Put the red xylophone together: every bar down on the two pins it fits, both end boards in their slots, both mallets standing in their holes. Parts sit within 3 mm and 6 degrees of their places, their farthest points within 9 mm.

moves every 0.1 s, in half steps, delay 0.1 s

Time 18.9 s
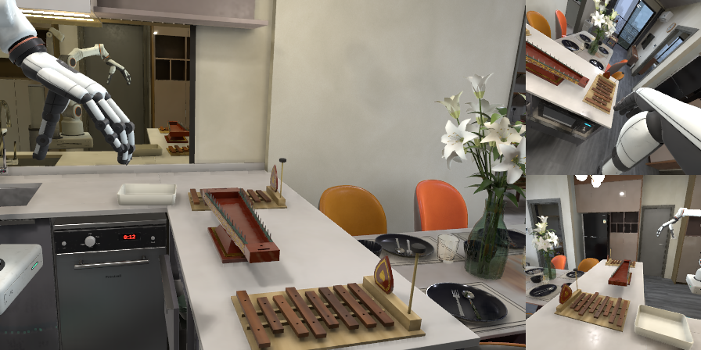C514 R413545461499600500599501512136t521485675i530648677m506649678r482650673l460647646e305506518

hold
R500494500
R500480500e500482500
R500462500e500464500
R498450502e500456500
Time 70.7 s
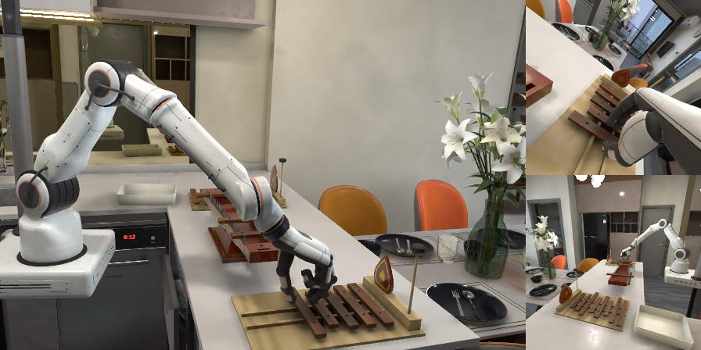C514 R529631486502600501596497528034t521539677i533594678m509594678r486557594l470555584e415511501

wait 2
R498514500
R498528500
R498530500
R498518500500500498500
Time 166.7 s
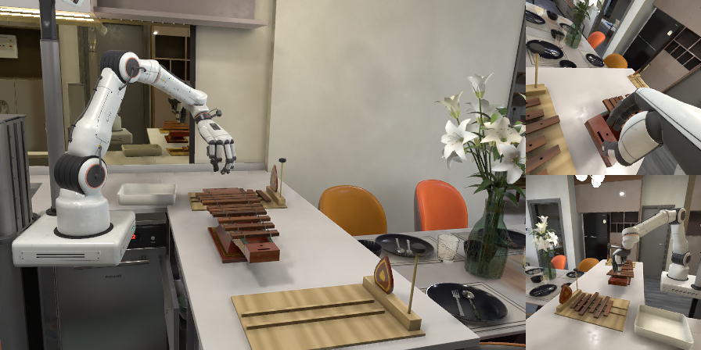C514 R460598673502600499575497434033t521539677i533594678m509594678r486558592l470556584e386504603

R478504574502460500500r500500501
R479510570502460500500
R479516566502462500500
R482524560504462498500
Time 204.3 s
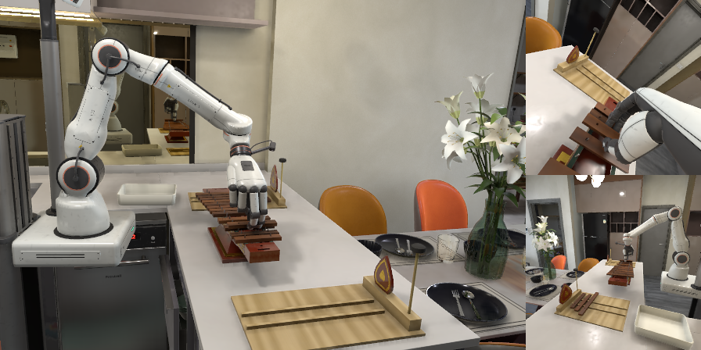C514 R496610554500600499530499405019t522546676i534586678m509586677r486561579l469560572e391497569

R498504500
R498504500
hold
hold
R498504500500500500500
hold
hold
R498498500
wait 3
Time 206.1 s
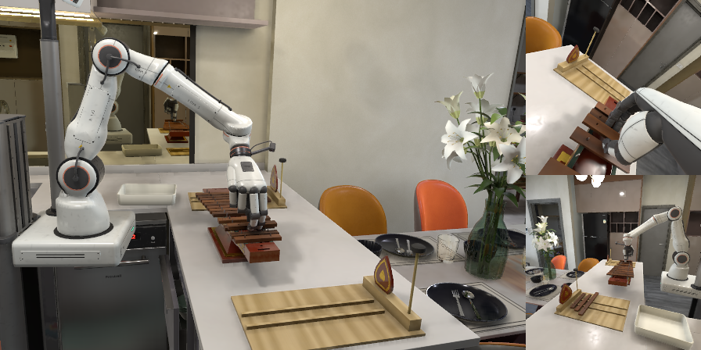C514 R496611554500600499530499405024t522543676i534589678m509589678r486561579l469560572e392497569

Rt500494501m500505500r500499505l500498505
R500500498t499493501i500503500r500495507l501497508
Rr500498508l501498507
R498494502t499495500r500500506l501500504
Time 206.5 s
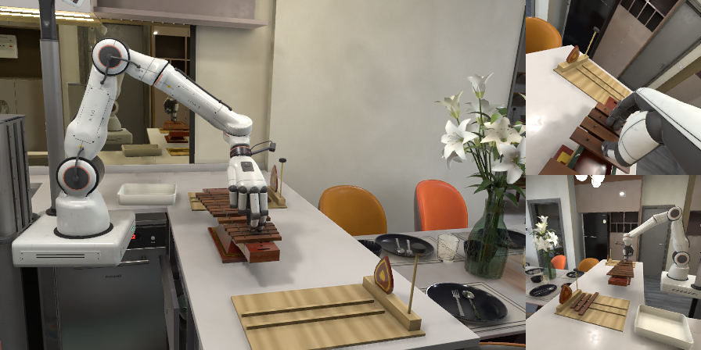C514 R496611554500600499530499405034t522539676i534594678m509594678r486559585l469557577e392497569

R495476506500498500500t500496500r500501505l501500502
R494458519500494498500t500501500r500500503l500500502
R493446550500488498500t500504500r500500503l500500502
R492450580500480500500r500500502l500500502
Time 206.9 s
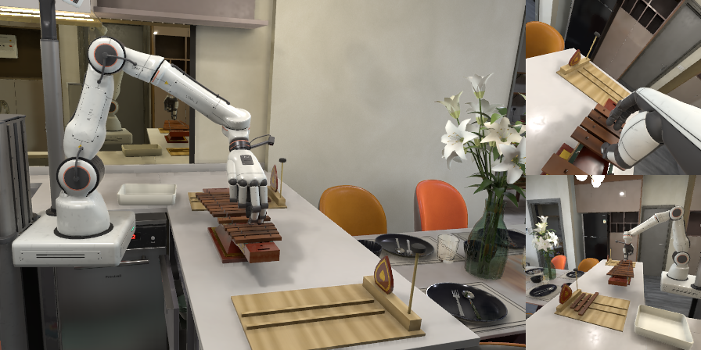C514 R496605557501600499533499406037t521536677i534594678m509594678r486557592l469556582e389496569

R490468599500474500500t500502500
R487488605502472500500l501499501
R487498607502472500500
R489502609502470500500
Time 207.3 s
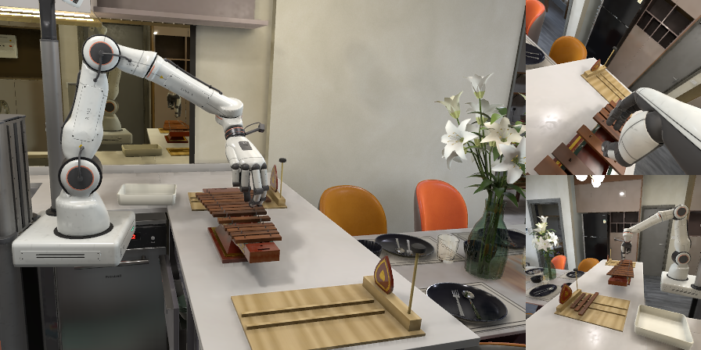C514 R494599578502600499550498413034t521538677i534594678m509594678r486558594l470556584e383495571

R489504609502470500500
R489504609502470500500
R489502609504470500500
R489502609504470500500
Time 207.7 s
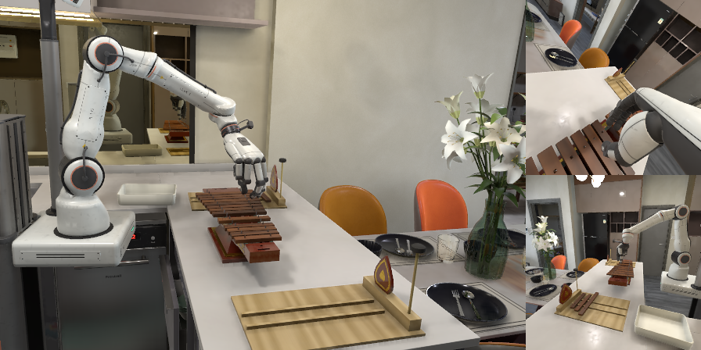C514 R492600602502600498568498426034t521538677i534594678m509594678r486557594l470555584e383495574

R489502609502470500500
R489504609502470500500
R489504609504470500500
R489504605504472500500
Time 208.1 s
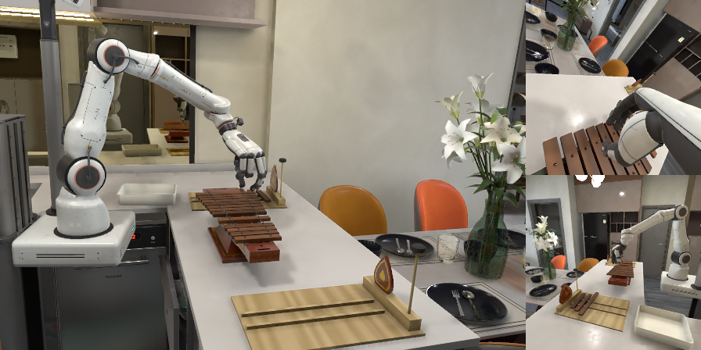C514 R490600626502600499582498443034t521538677i534594678m509594678r486557594l470555584e385496579

R489502607502472500500
R489502607502470500500
R489502607504470500500
R489502607504470500500
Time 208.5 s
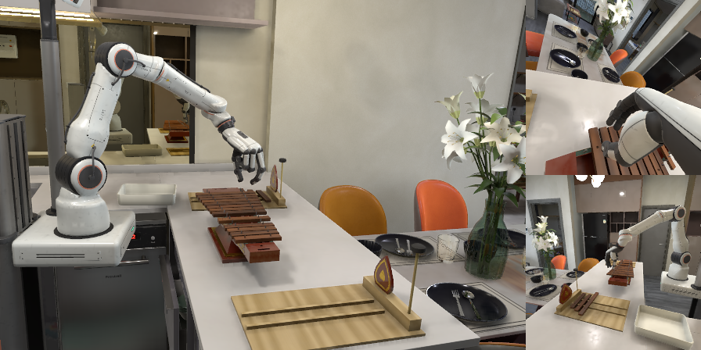C514 R488601650502600499592498462034t521538677i534594678m509594678r486557594l470555584e388498587

R489502607502470498500
R489502607502472498500
R489502607502472500500
R489504607502470500500
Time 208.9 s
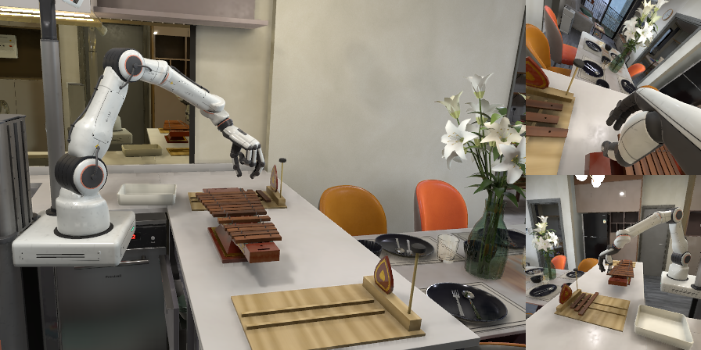C514 R486602673502600499598498482034t521538677i534594678m509594678r486557594l470555584e391502596

R489510607504470498500
R489516605504472498500
R489526603502472498500
R490538601502472498500
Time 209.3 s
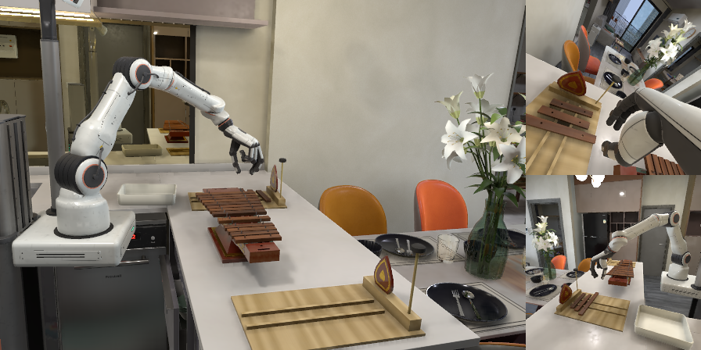C514 R484605697502600499600498504034t521538677i534594678m509594678r486557594l470555584e394508606

R490552594504474500500
R494566580504478500500
R496582560504484498500
R496586542504490498500
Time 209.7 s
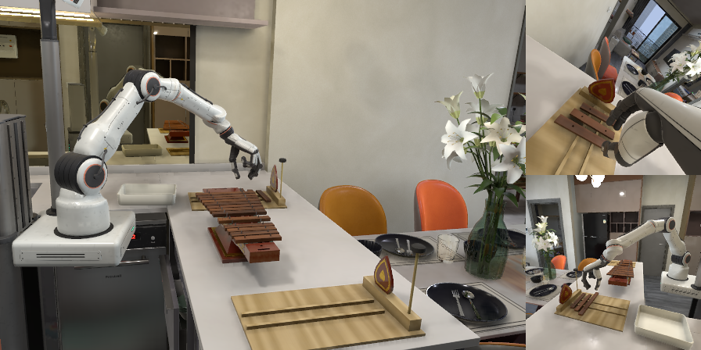C514 R482617716502600499598498522034t521538677i534594678m509594678r486557594l470555584e399518618

R498570520504494498500
R500546504
R500522498
hold
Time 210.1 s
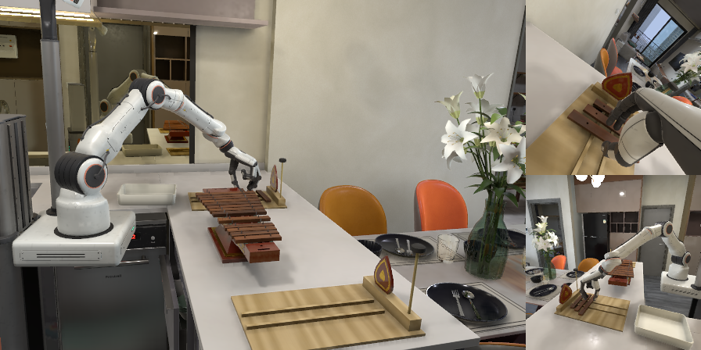C514 R481630720503600500597497525034t521538677i534594678m509594678r486557594l470555584e401525624

hold
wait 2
R498496496
hold
hold
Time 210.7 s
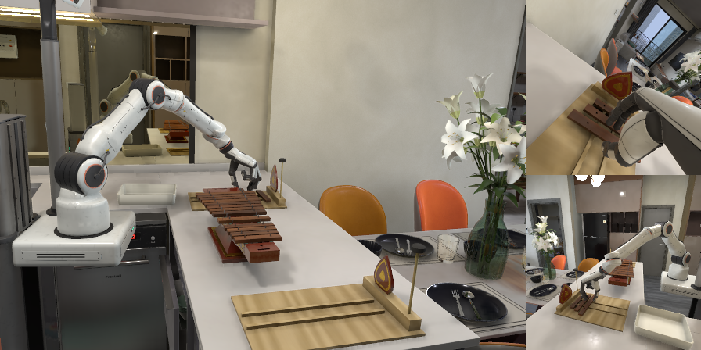C514 R482631720503600501597497525034t521538677i534594678m509594678r486557594l470555584e401525624

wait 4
R498512496
R498524496498500500500
R498526496
R496516500
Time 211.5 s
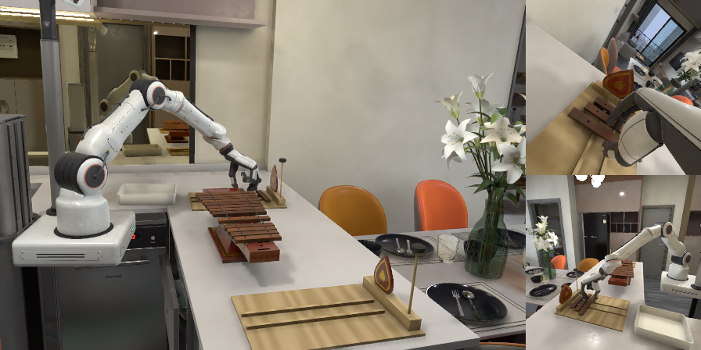C514 R482634720503600500597497525034t521538677i534594678m509594678r486557594l470555584e402526625

R484506494
R471500491
R467498489
R477498492
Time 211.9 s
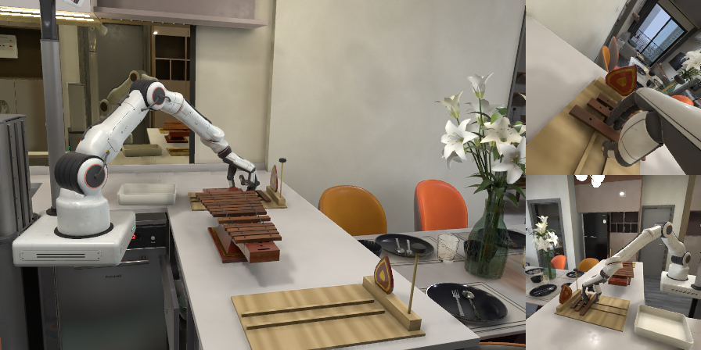C514 R479636719503600500597497525034t521538677i534594678m509594678r486557594l470555584e401526625

R496500500
R512502505
R514508505500500500500
R504512500
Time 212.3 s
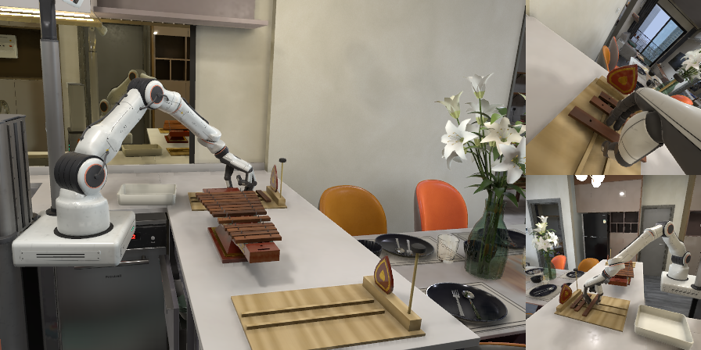C514 R477636719503600500597497525034t521538677i534594678m509594678r486557594l470555584e400525625

R498508498
hold
R498498498
hold
Rt500503500i500497500m500497500
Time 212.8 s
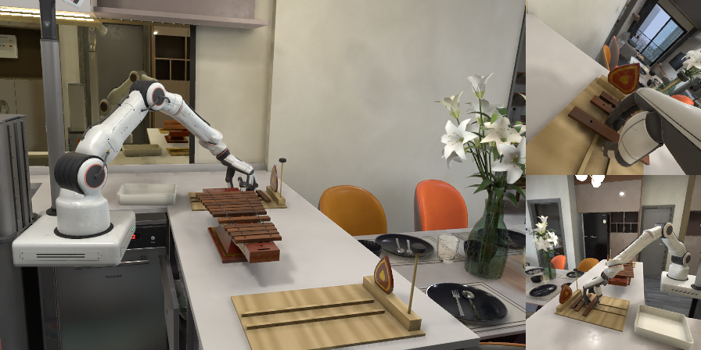C514 R478639720503600500597497525034t521538677i534594678m509594678r486557594l470555584e401527626

Rt500508500i500495500m500491500
Rt500510500i500495500m500494500
Rt500504500i500494500m500495500
Rt500498500i500494500m500499500
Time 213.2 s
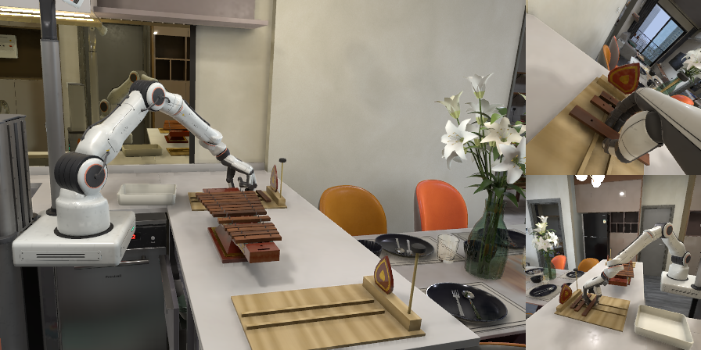C514 R478639720503600500597497525023t521544677i534589678m509588678r486557594l470555584e401527626

Rt501509497i499495498m499494497r500500498l500500499
Rt502522494i498493497m499490496r500500496l501501496
Rt503530490i498491496m499488495r500500496
R498494498i498488496m499488495r500500496l501501496
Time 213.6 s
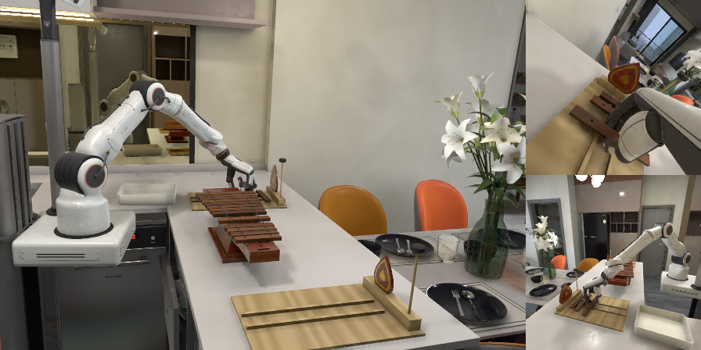C514 R478639720503600500597497525020t522546676i533587678m509587678r486557591l470556582e401527626

R498474496500506500500t502528490m499486494r500500496l501501497
R499452494500516500500t502527491i498486496r500500496l501501497
R497428490500526500500r500501496l500501497
R496414483500532500500t502526491i498487496r499501496l500501497
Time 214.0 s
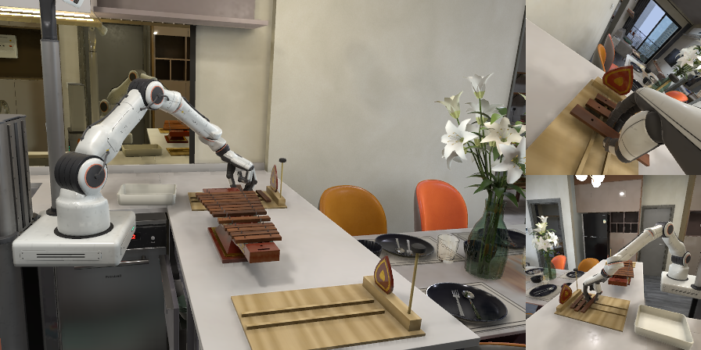C514 R478634719503600500598497520019t521547676i534587678m508587678r486557587l470557578e400525625

R493414473500536500500
R493424467500538502500t502525492i498488496m500487495r499501496l500501497
R492438461498538502500
R493444455498538502500t502524492i498489496m500488495l500501498
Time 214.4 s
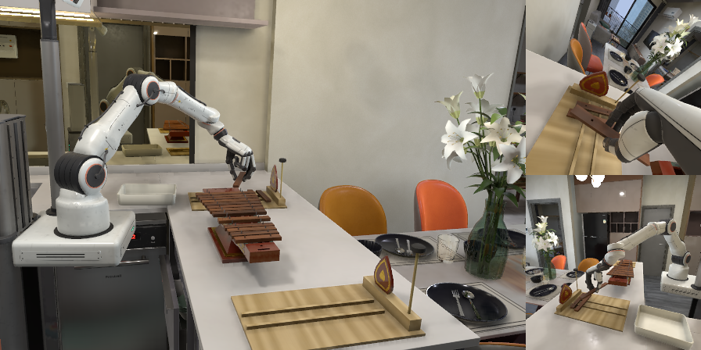C514 R477617714503600500600497494019t521546676i534587678m509587678r486558583l469558575e397522623

R491454449498538500500t502523492r500502498
R492460445498538500500
R490466441498538502500r500502499
R490472437498538502500
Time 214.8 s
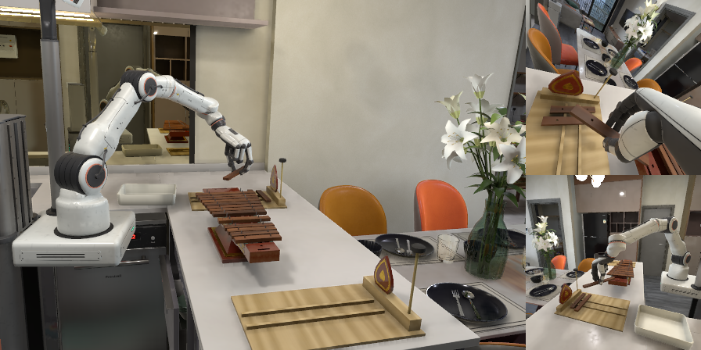C514 R476607704503600500594497466019t521546676i533587678m509587678r486560580l469559573e395519621

R489478433496538502500
R489484431496538502500
R489488429498538500500
R490490425498538500500
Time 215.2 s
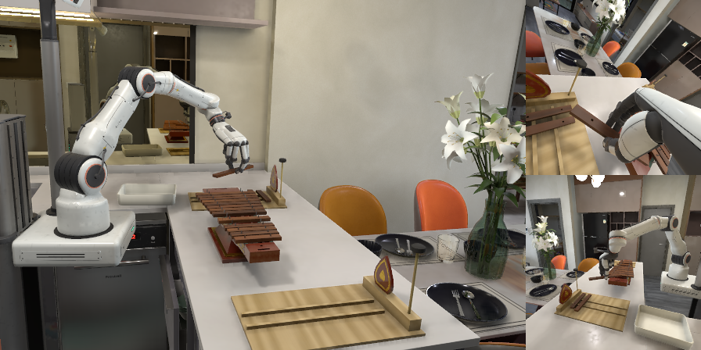C514 R473602689502600499579498439019t521546676i533587678m509587678r486561580l469559573e395516617

R488496420498538502500
R488500420496538502500
R486504418496538502500
R486506416498538500500
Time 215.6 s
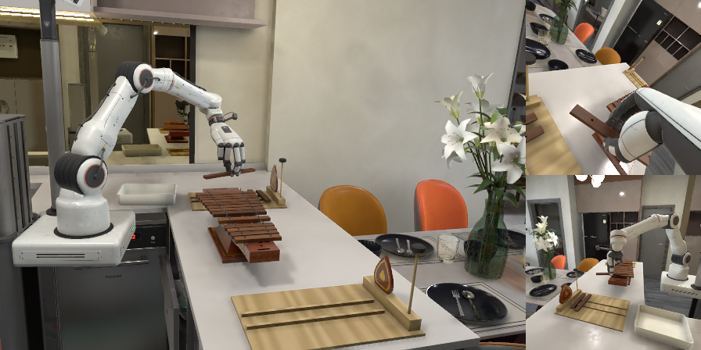C514 R471601673502600498559497419019t521546676i533587678m509587678r486561580l469559573e394512612

R486510416498538500500
R488514418496536502500
R492522437496528502500
R494524457498520502500
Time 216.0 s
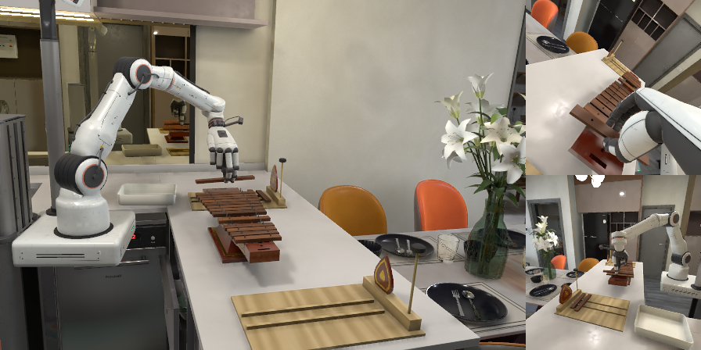C514 R468604656502600497536497407019t521546676i533587678m509587678r486561580l469559573e395508606

R496516479t501524492
R497504492498502500500
R498500496
hold
